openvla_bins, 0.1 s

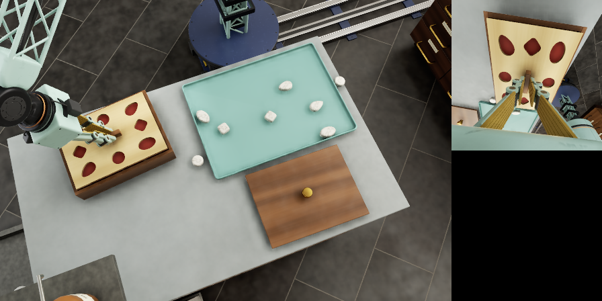R -342 -43 1052, 31 17 93, -44 -85 30, 13. Camera 1083, -2 -33 -94

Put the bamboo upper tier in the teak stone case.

128 129 131 128 128 128 0
